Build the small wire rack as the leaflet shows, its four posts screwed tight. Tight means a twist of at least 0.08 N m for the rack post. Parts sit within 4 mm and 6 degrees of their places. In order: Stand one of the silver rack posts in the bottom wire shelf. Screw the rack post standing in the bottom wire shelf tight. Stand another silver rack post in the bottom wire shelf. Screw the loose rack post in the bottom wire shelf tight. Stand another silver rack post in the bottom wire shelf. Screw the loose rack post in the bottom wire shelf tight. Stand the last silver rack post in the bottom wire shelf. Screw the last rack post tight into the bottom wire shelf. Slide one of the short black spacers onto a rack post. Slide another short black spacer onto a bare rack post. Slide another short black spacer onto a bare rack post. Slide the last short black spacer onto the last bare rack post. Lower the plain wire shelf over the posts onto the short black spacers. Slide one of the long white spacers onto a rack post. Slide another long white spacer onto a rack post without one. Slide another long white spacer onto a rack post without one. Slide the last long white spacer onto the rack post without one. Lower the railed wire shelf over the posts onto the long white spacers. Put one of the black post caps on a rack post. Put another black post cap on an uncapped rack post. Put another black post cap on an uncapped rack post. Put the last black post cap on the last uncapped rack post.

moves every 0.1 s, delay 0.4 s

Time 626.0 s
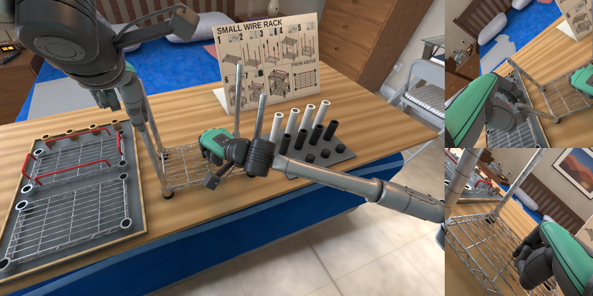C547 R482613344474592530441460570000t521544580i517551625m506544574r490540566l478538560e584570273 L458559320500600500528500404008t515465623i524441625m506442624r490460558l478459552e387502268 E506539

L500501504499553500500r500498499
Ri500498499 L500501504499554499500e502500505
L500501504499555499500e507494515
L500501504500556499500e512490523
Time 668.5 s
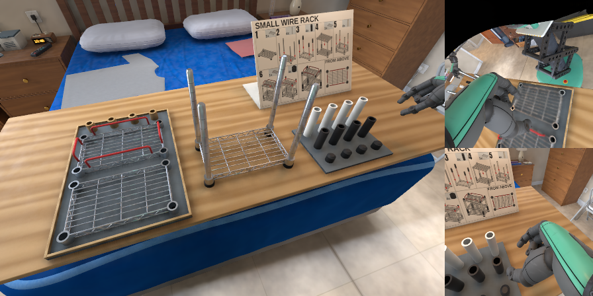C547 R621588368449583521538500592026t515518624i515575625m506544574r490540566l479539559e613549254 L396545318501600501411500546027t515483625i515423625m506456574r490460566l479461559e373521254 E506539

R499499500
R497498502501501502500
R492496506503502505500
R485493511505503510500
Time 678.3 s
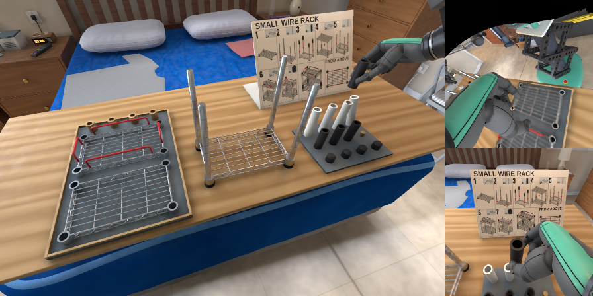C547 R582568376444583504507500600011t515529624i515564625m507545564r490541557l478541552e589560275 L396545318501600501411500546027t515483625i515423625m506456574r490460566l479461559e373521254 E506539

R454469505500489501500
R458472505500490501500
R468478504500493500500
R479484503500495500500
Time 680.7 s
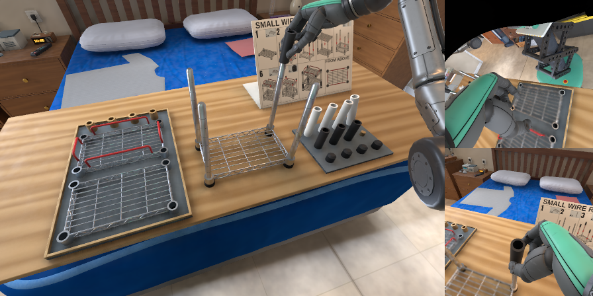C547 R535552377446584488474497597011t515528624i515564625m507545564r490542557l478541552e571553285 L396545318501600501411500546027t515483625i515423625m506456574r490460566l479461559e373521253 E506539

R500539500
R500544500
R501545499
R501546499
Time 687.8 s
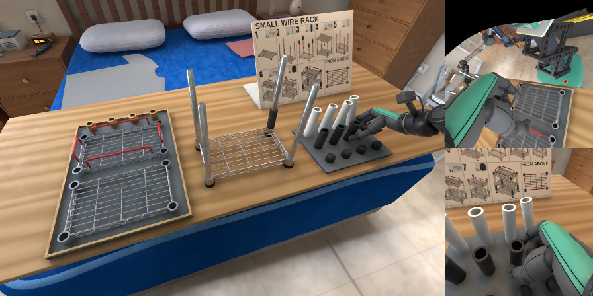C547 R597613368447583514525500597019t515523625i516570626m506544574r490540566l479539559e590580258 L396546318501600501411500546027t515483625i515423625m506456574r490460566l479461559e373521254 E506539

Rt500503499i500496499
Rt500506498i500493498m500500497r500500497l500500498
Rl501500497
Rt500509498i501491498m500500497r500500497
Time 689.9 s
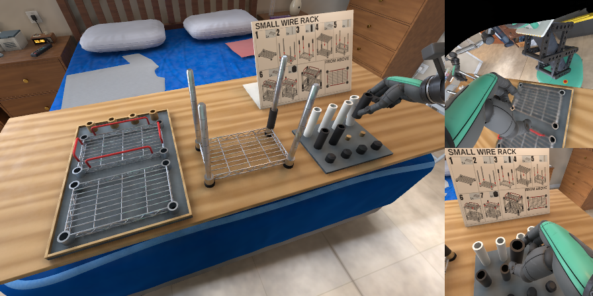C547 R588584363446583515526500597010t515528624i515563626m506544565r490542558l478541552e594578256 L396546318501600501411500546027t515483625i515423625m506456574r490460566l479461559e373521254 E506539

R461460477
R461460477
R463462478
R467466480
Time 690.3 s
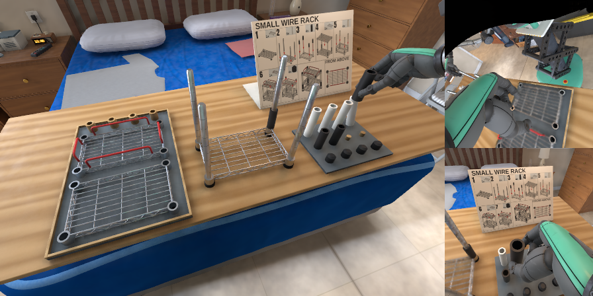C547 R576565355447583515526500597010t515528624i515563626m506544565r490542558l478541552e595577257 L396546318501600501411500546027t515483625i515423625m506456574r490460566l479461559e373521254 E506539

R475474485
R482481489
R491490494
R497496498500500501500
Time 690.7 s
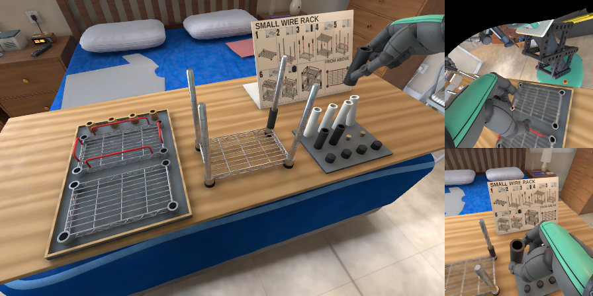C547 R561549346447583515526500597010t515528624i515563626m506544565r490542558l478541552e594574261 L396546318501600501411500546027t515483625i515423625m506456574r490460566l479461559e373521254 E506539

hold
hold
R492504501
R484509503
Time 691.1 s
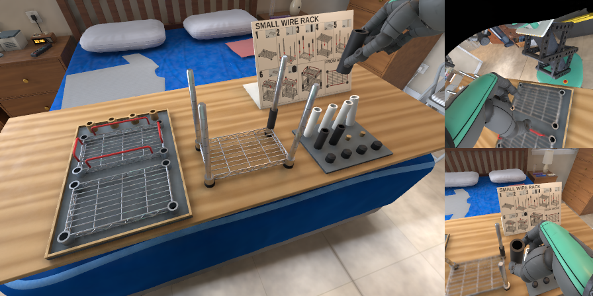C547 R553541341447583515526500597010t515528624i515563626m506544565r490542558l478541552e593571265 L396546318501600501411500546027t515483625i515423625m506456574r490460566l479461559e373521254 E506539

R477514504501499499500
R477516504
R484518502
R494517500
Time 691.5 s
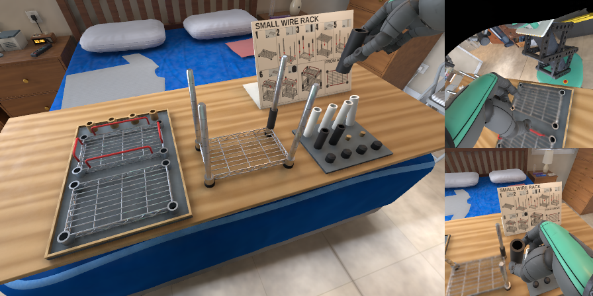C547 R552541341446583515526500597010t515528624i515563626m506544565r490542558l478541552e592571265 L396545318501600501411500546027t515483625i515423625m506456574r490460566l479461559e373521254 E506539

R500515500
R501512500
R500507499
R500502499
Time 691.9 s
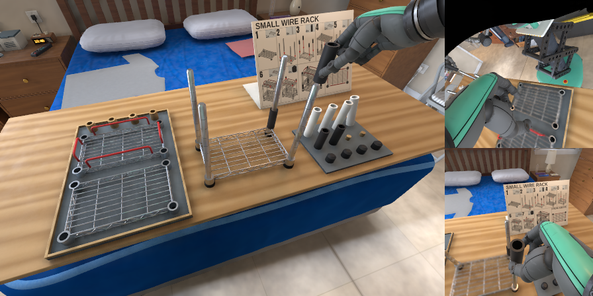C547 R543548343447583515525499597010t515528624i515563626m506544565r490542558l478541552e589575265 L396546318501600501411500546027t515483625i515423625m506456574r490460566l479461559e373521253 E506539

hold
hold
R500509500
R500520500
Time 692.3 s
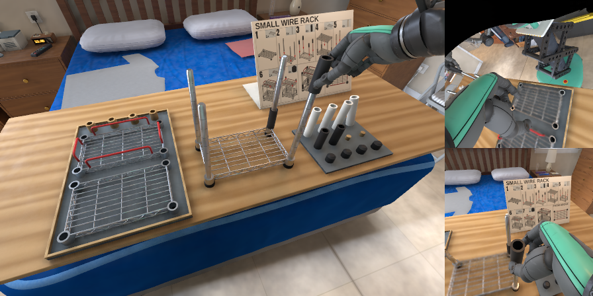C547 R543553343446583515525499597010t515528624i515563626m506544565r490542558l478541552e589578262 L396545318501600501411500546027t515483625i515423625m506456574r490460566l479461559e373521253 E506539

R500533500
R501540500500501500500
R500544500
R500545500
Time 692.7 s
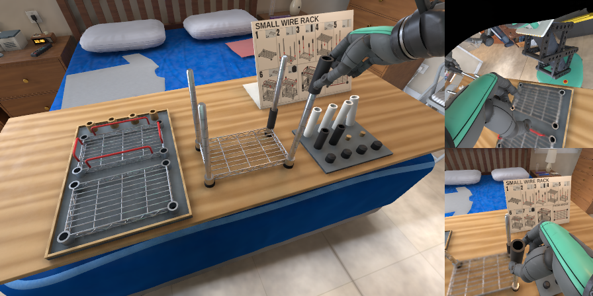C547 R543554343446583515525499597010t515528624i515563626m506544565r490542558l478541552e589578261 L396546318501600501411500546027t515483625i515423625m506456574r490460566l479461559e373521253 E506539

R500545500
R501546500
R500546499
R500546499
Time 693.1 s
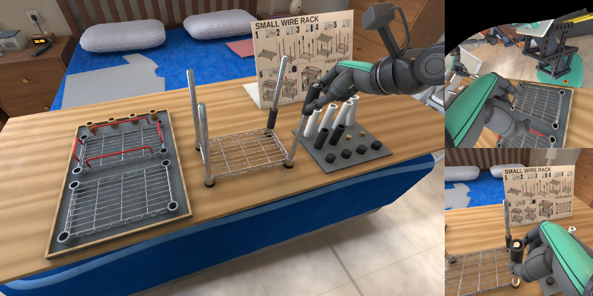C547 R543569343446583515526499597010t515528624i515563626m506544565r490542558l478541552e589585252 L396546318501600501411500546027t515483625i515423625m506456574r490460566l479461559e373521253 E506539

R500544500
R500541500t500509498i502491497m500500499r499501499
R500533499
R500523499500500499500t500507499i501493498
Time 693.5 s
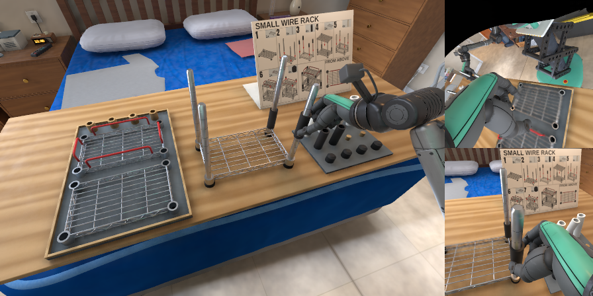C547 R543588343446583515526499597010t515528624i515563626m506544565r490542558l478541552e588591242 L396545318501600501411500546027t515483625i515423625m506456574r490460566l479461559e373521253 E506539

R501512500t500502500i500498500m500500501r501500500
Rt500499500i499501500m500500501r501499501
Rt500499500i499501500
Rt500498500i499502500
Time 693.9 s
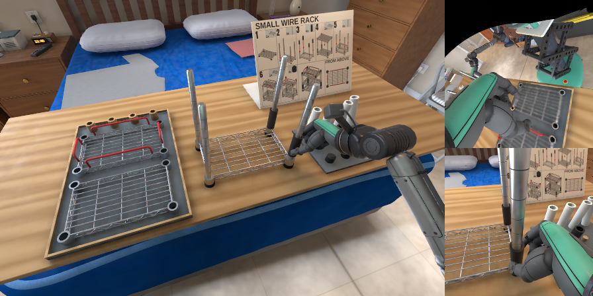C547 R543604343446583515526499597010t515528624i516563626m506544564r490542557l478541552e587595235 L396545318501600501411500546027t515483625i515423625m506456574r490460566l479461559e373521253 E506539

R500500500t500498500i500502500
Rt500494500i500507500m500500501r500500501l500500501
Rm500500502r499500503
Rt500498499m500497505r499500504l501497503
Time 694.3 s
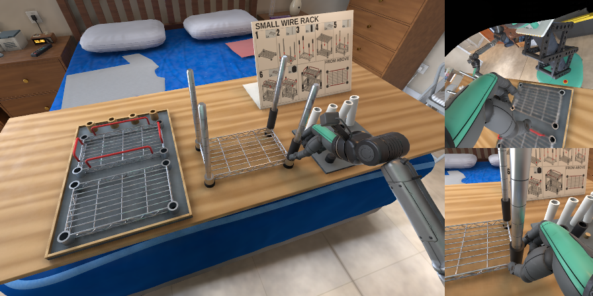C547 R543607343447583515526499597013t515527625i515565626m506544565r491542558l478541552e586595234 L396546318501600501411500546027t515483625i515423625m506456574r490460566l479461559e373521254 E506539

Ri500501499m500498505r500500504l501499505
Rt500501500m500499504l500499504
Rr500500502l500500503
Rm500500502r500500502
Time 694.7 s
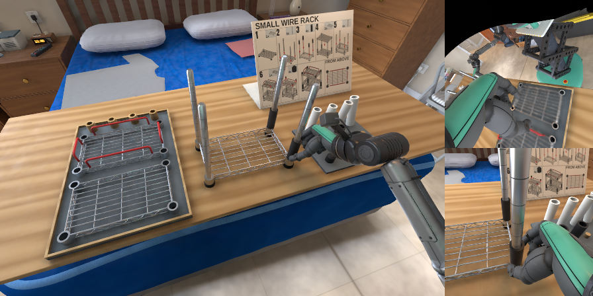C547 R543607343447583515526499597020t515522625i515571626m506544566r490541559l478541553e586595234 L396546318501600501411500546027t515483625i515423625m506456574r490460566l479461559e373521254 E506539

Rm500500502l500500502
Rm500501502r500499501
Rr500499501
Rm500501501
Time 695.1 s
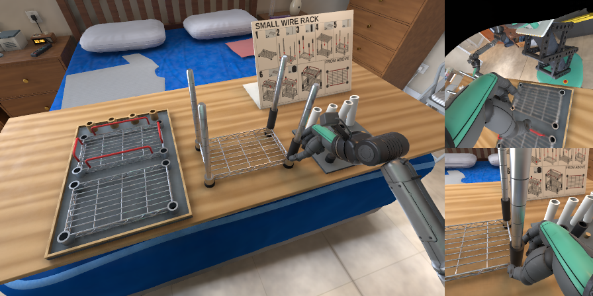C547 R543607343447583515526499597020t515522625i515572625m506542572r490541565l479539559e586595234 L396546318501600501411500546027t515483625i515423625m506456574r490460566l479461559e373521254 E506539

R501499499t500497500i500503500
R508497497t500496500
R517494495i500503500
R529489495
R538485496
R545482499
R549480503
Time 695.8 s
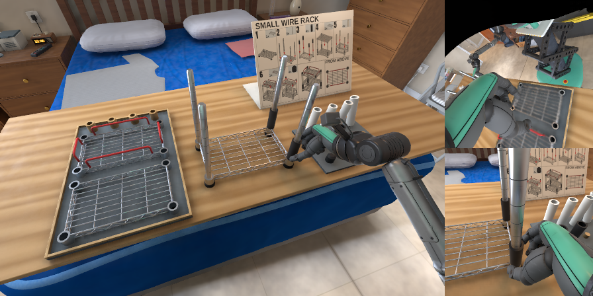C547 R544607342447583515526499597023t515520625i515574625m506543574r490540566l478539560e587595234 L396546318501600501411500546027t515483625i515423625m506456574r490460566l479461559e373521253 E506539

R550479506500500501500
R550481508
R549487512
R548496517
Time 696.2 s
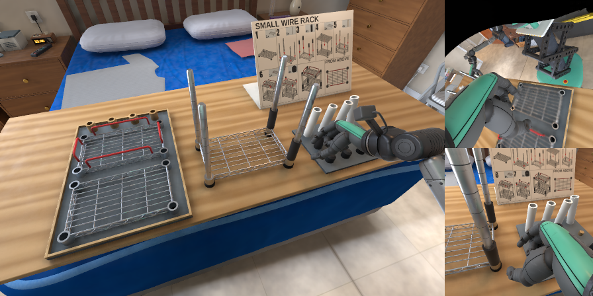C547 R558602341447583515526499597026t515519625i515575625m506543574r490540566l478539560e594591231 L396545318501600501411500546027t515483625i515423625m506456574r490460566l479461559e373521254 E506539

R540511524
R530524529
R518532529
R510532526
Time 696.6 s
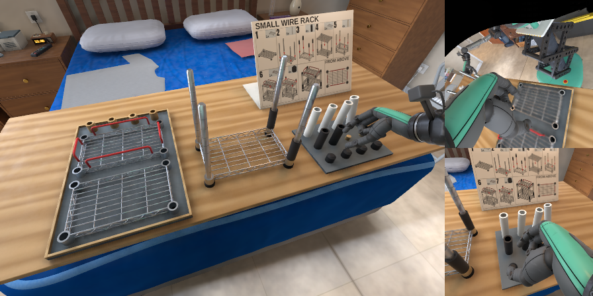C547 R578594344446583515526499597026t515519625i515575625m506543574r490540566l478539560e600585234 L396545318501600501411500546027t515483625i515423625m506456574r490460566l479461559e373521254 E506539

R505526520
R503518514
R501510507
hold
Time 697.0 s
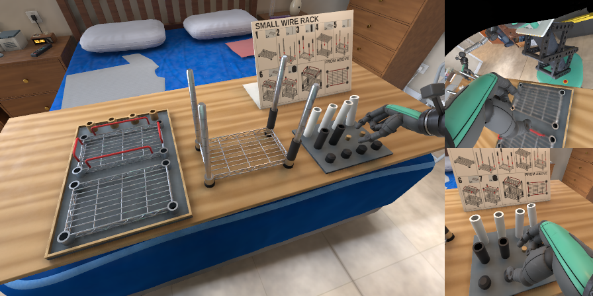C547 R592602355445583515525500597026t515519625i515575625m506543574r490540566l478539560e599582243 L396545318501600501411500546027t515483625i515423625m506456574r490460566l479461559e373521253 E506539

R499500500499500500500
hold
hold
R494502501t500502500i500498500
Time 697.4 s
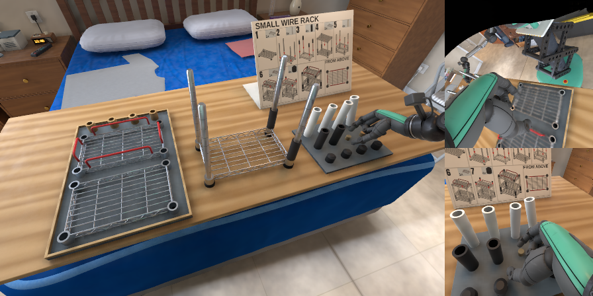C547 R594610361446583515525499597026t515519625i515575625m506543574r490540566l478539560e596582249 L396545318501600501411500546027t515483625i515423625m506456574r490460566l479461559e373521253 E506539

R487504503t500505499i500497500
R481506505t501509499i501494500m500500497r500500497l501500497
R479506505t500501500i500499500m500500501r500500501l501500500
R481505505t500497500m500500501r500500501
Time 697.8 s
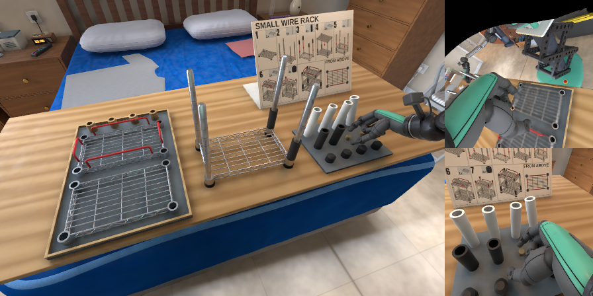C547 R594610361446583514525500597026t515519625i515575625m506543574r490540566l478539560e596582249 L396546318501600501411500546027t515483625i515423625m506456574r490460566l479461559e373521253 E506539

R485504503
R492502502
hold
hold
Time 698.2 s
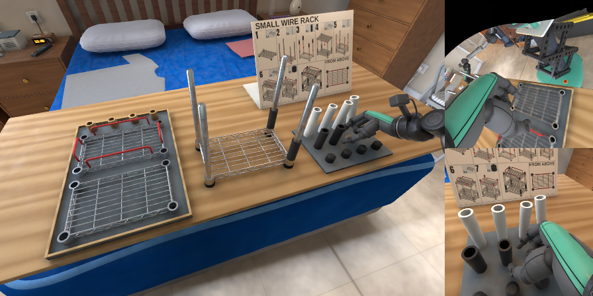C547 R587612363446583514525500597017t516525624i516571625m506543572r490540564l479539558e593584250 L396546318501600501411500546027t515483625i515423625m506456574r490460566l479461559e373521253 E506539

Rt500502500i500498500
Rt500504500i500496500
hold
Rt500504500i500496500
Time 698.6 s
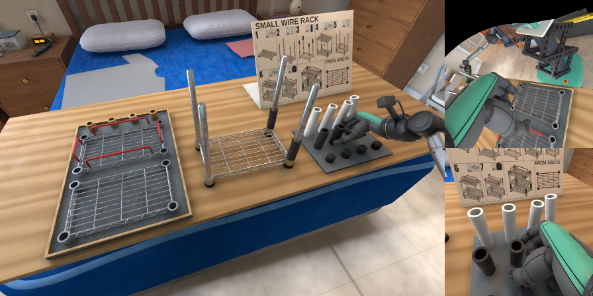C547 R583614364446583514526500597023t515520624i515573625m506543574r490540566l479539560e592585250 L396545318501600501411500546027t515483625i515423625m506456574r490460566l479461559e373521254 E506539

Ri500496500
Rt500503500i500496500
Rt500503500i500496500
Rt500503500i500496500
Rt500503500i500496500
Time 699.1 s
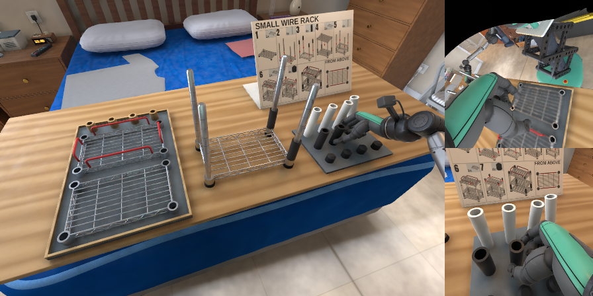C547 R583613364446583514526500597016t515525624i515569625m506543574r490540566l479539560e592585250 L396546318501600501411500546027t515483625i515423625m506456574r490460566l479461559e373521253 E506539

Rt499500500i500499500
Rt500503499i500496499m500500498r500500498l500500498
Rm500500497r500500497
Rt500505499i500495499m500500497l500500497
Rm500500497r500500497
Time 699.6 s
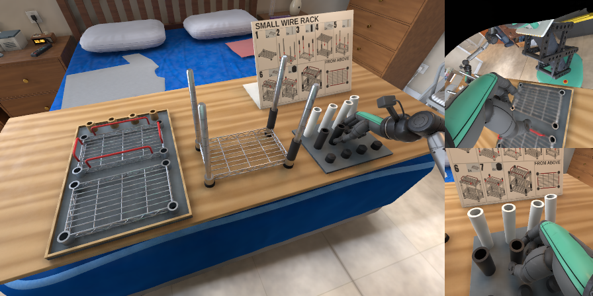C547 R583613364446583514526500597011t515527624i515564626m506543574r490540566l479539560e592585250 L396546318501600501411500546027t515483625i515423625m506456574r490460566l479461559e373521254 E506539

Rm500500497r500501498l500501498
Rt501505499
Rr500501499l500501499
R500498500m500500499
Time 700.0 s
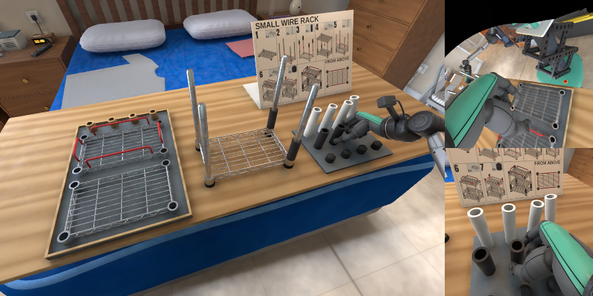C547 R583613364446583514526500597011t515528624i515563626m506544571r490540563l479539557e592585250 L396546318501600501411500546027t515483625i515423625m506456574r490460566l479461559e373521253 E506539

R500490500i501495499r499500499l500500499
R499479500t500506499
R495466501501499500500m500500499r500500499
R490457501501498500500
R484451502500497500500r500501499l501501499
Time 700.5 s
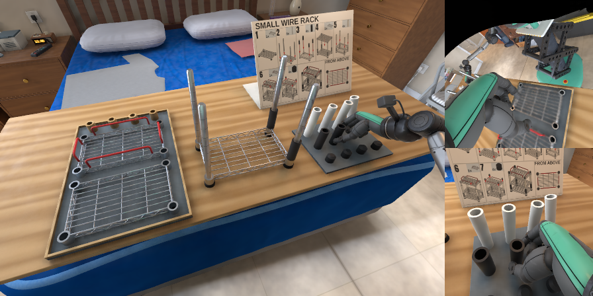C547 R583613364446583514525500597011t515528624i515563626m507544568r490541561l479540555e592585250 L396546318501600501411500546027t515483625i515423625m506456574r490460566l479461559e373521253 E506539

R480449503500496500500i501494498m500500499
R477448503500495500500t501506499i501493498r500501499
R476448503500495500500t501508499i501492498m500501498r500500498l500500499
R477448503500495500500
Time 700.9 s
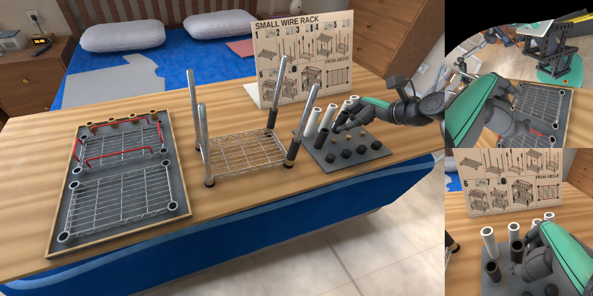C547 R580599364446583514524499597010t515528624i515563626m507544567r490541560l478540555e594582252 L396545318501600501411500546027t515483625i515423625m506456574r490460566l479461559e373521254 E506539

R477448503500495500500t501508498r500500499l500500499
R477448502500495501500m500500499
R476449502500495501500
R472453498500495500500
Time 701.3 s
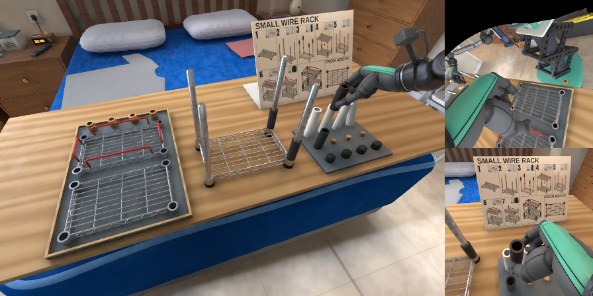C547 R571578365445583510518499598010t515528625i516563626m507544566r490542558l479541553e594576259 L396546318501600501411500546027t515483625i515423625m506456574r490460566l479461559e373521253 E506539

R466457493500495500500
R460465486500495500500
R456474481500495500500
R453485476500495500500
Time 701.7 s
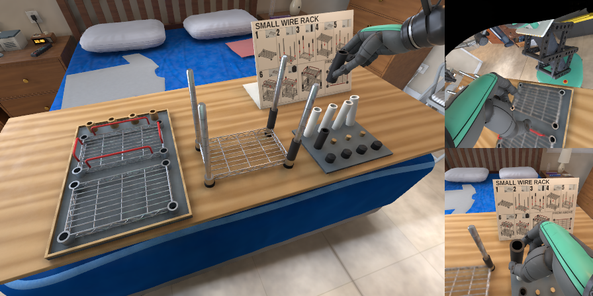C547 R562558366444583507511499599010t515529624i516563626m507545565r490542558l478541553e592568268 L396546318501600501411500546027t515483625i515423625m506456574r490460566l479461559e373521254 E506539

R452492473500495501500
R452495472500495501500
R452496471500495500500
R452496471499495500500
